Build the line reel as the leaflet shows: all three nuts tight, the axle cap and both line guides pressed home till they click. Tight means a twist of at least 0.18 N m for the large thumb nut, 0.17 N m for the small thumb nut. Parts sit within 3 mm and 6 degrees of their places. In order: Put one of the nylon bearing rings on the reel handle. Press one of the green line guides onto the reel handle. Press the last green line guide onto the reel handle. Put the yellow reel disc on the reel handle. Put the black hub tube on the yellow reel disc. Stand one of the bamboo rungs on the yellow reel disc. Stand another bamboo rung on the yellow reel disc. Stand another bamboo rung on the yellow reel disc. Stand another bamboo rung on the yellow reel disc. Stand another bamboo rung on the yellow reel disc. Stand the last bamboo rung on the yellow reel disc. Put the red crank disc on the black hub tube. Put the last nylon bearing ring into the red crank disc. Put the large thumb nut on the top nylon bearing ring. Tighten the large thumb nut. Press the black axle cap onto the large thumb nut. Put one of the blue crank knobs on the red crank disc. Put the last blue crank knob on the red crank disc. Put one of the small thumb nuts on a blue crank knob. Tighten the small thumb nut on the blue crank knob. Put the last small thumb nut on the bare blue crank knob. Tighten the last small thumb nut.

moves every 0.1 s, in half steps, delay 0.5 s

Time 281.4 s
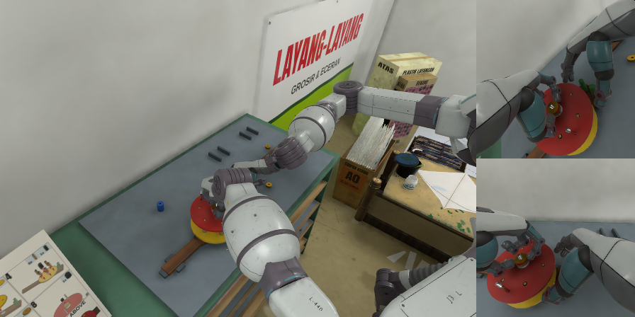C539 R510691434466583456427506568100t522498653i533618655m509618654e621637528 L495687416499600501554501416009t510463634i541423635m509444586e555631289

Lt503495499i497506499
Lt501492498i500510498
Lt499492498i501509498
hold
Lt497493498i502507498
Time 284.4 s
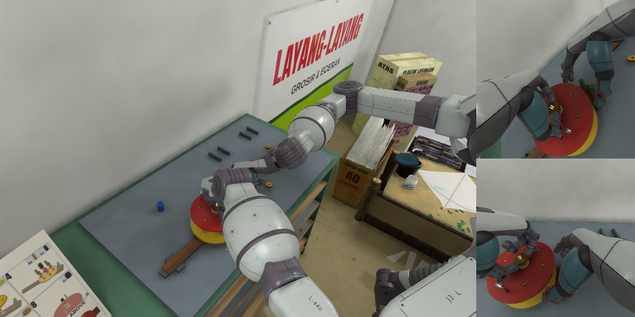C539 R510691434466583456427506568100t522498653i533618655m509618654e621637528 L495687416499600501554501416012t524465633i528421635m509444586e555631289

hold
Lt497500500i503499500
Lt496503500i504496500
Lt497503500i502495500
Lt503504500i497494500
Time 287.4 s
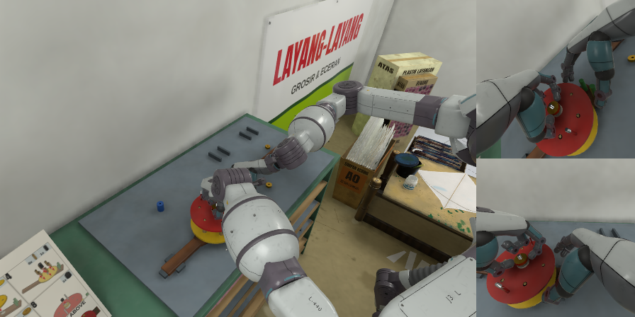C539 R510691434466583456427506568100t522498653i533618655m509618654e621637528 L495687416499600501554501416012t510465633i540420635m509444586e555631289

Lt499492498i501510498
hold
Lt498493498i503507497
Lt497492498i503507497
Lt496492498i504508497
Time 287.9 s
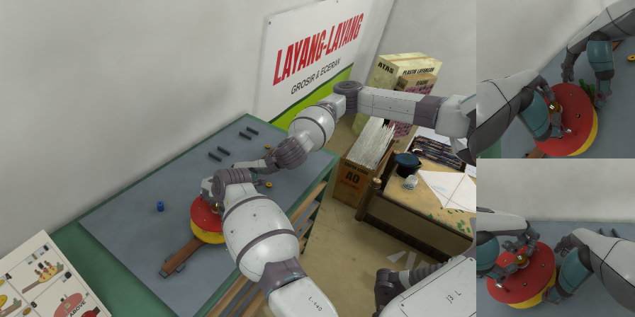C539 R510691434466583456427506568100t522498653i533618655m509618654e621637528 L495687416499600501554501416015t525467633i527419635m509444586e555631289

Lt496491498i505509497
Lt496491498i505509498
Lt496490498i503509498
Lt498490498i502509497
Lt497498500i503501500
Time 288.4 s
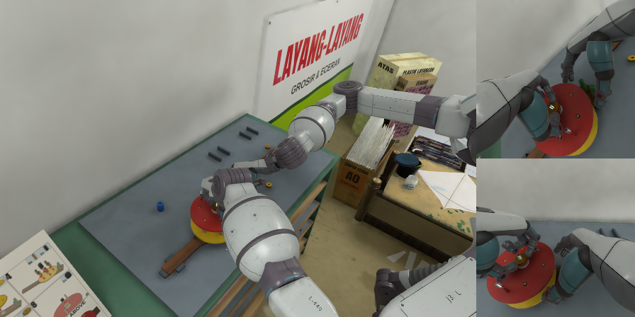C539 R510691434466583456427506568100t522498653i533618655m509618654e621637528 L495687416499600501554501416012t522465633i529421635m509444586e555631289

L498502500t497501500i503499500
Lt496503500i503496500
Lt498503499i501496499
Lt504504500i496494500
Lt511504500i490494500
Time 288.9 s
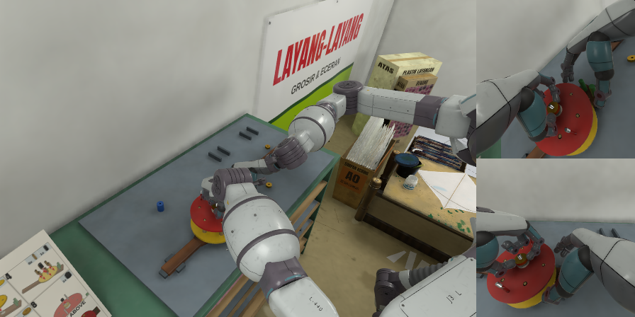C539 R510691434466583456427506568100t522498653i533618655m509618654e621637528 L495687416499600501554501416006t512462634i539425635m509444586e555631289

Lt514504500i487495500
Lt511501500i490499500
Lt506498499i494504499
Lt503493498i499508498
Lt501491498i500510498
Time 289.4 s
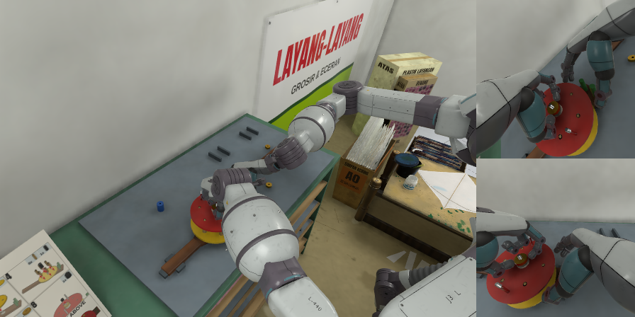C539 R510691434466583456427506568100t522498653i533618655m509618654e621637528 L495687416499600501554501416014t512466633i539419635m509444586e555631289

Lt499492499i501508498
Lt498493499i502508498
Lt497493498i504508497
Lt497492497i505508497
Lt496492497i505509497
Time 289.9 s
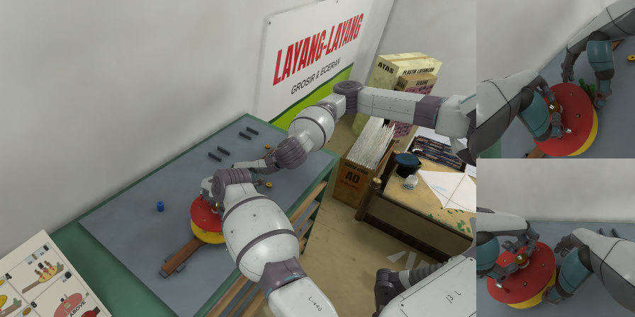C539 R510691434466583456427506568100t522498653i533618655m509618654e621637528 L495687416499600501554501416014t525466633i527419635m509444586e555631289

Lt496491498i504509497
Lt496490498i503509497
Lt497490498i502509497
Lt499490498
Lt497499500i503500500
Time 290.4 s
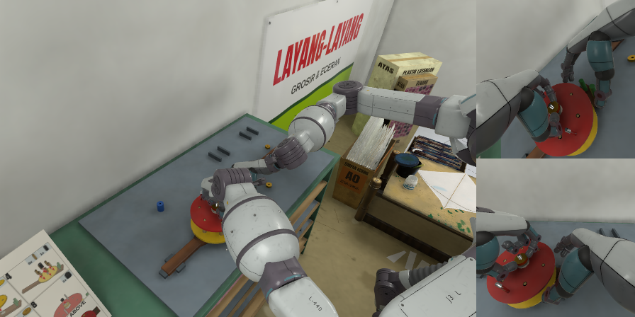C539 R510691434466583456427506568100t522498653i533618655m509618654e621637528 L495687416499600501554501416012t520465633i531421635m509444586e555631289

Lt497503500i504497500
Lt497504500i503496500
Lt502504500i498495500
Lt509504500i492494500
Lt514504500i488494500
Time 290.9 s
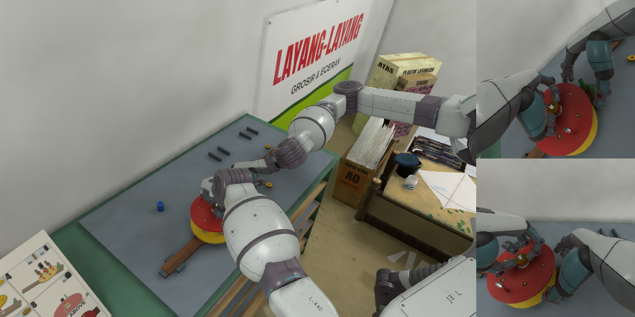C539 R510691434466583456427506568100t522498653i533618655m509618654e621637528 L495687416499600501554501416006t512461633i539425635m509444586e555631289

Lt512503500i488496500
Lt508499499i493501499
Lt503495499i497507499
Lt502492498i500510498
Lt499492498i501509498
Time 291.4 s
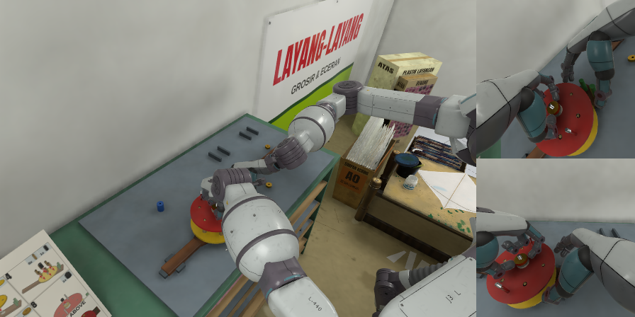C539 R510691434466583456427506568100t522498653i533618655m509618654e621637528 L495687416499600501554501416015t515467633i536418635m509444586e555631289

Li501508498
hold
Lt499493498i502507497
Lt499493498
Lt498493498i503508497
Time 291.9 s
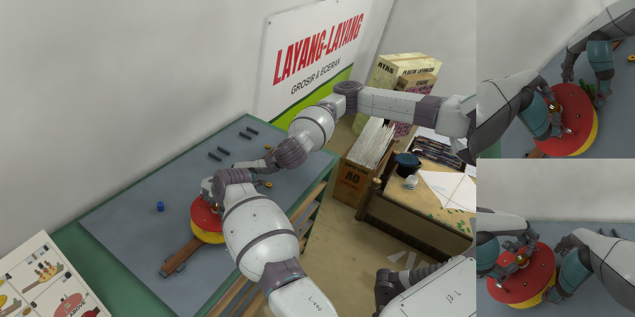C539 R510691434466583456427506568100t522498653i533618655m509618654e621637528 L495687416499600501554501416013t525466633i527420635m509444586e555631289

Lt498492498
Lt498492498i502508498
Li502508498
Lt499500500i502500500
Lt500502500i502497500
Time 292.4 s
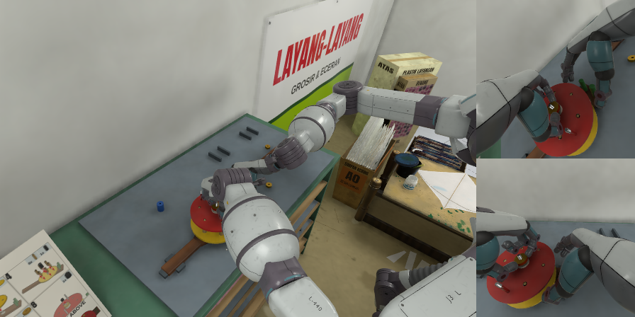C539 R510691434466583456427506568100t522498653i533618655m509618654e621637528 L495687416499600501554501416012t522465633i528420635m509444586e555631289

Lt499503500i501495500
Lt500502500
Lt503502500i498497500
Lt505501500i495499500
Lt506501500i494499500
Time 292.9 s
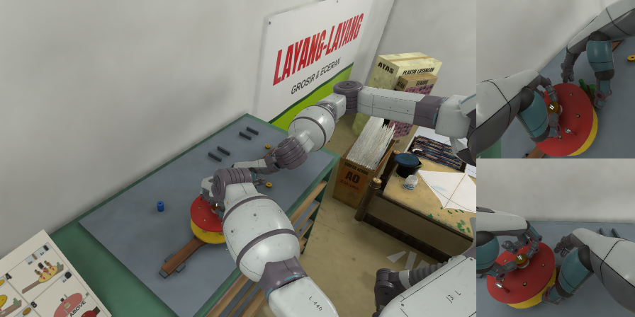C539 R510691434466583456427506568100t522498653i533618655m509618654e621637528 L495687416499600501554501416012t519465634i533421635m509444586e555631289

Lt504499499i495501499
Lt502496499i498505499
Lt501493499i500509498
Lt501491499i501510498
Lt499493499
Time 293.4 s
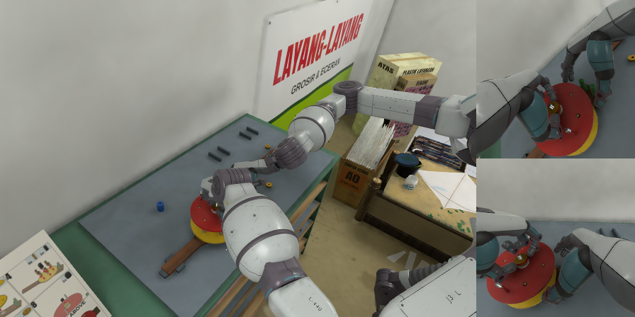C539 R510691434466583456427506568100t522498653i533618655m509618654e621637528 L495687416499600501554501416018t522468634i530416635m509444586e555631289

Lt499493498
hold
Li502507497
hold
Lt499493498
hold
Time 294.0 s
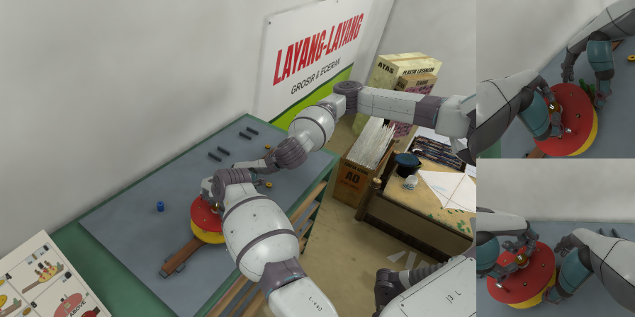C539 R510691434466583456427506568100t522498653i533618655m509618654e621637528 L495687416499600501554501416012t524465634i526420635m509444586e555631289

hold
Li501507497
Lt501496498i501504498
Lt501500499i501499499
Lt501503500i501495500
Lt500503500i500496500
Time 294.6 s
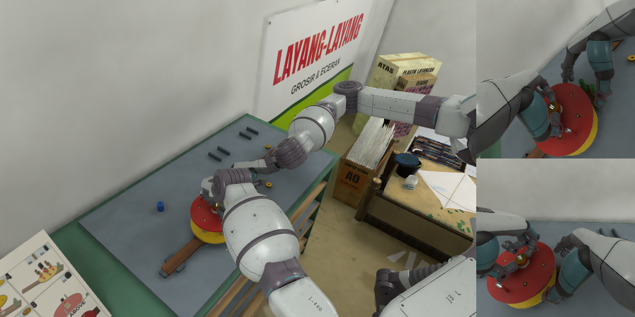C539 R510691434466583456427506568100t522498653i533618655m509618654e621637528 L495687416499600501554501416012t523465634i528420635m509444586e555631289

hold
Lt501501500i498499500
hold
Lt499500500i501500500
Lt500501500i499499500m500501503
Li498498500m500501506
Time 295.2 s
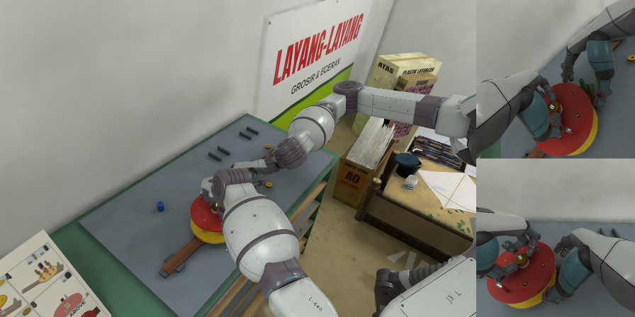C539 R510691434466583456427506568100t522498653i533618655m509618654e621637528 L495687416499600501554501416017t524468633i529417635m509444586e555631289

hold
R498500498
R493500493500498500500
R491500489
R493500493
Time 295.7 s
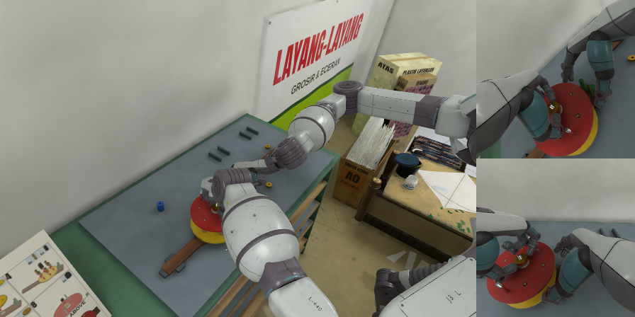C539 R510691434466583456427506568100t522498653i533618655m509618654e621637528 L495687416499600501554501416018t524469633i527415635m509445588e555631289

R498500496
hold
R498500498
hold
hold
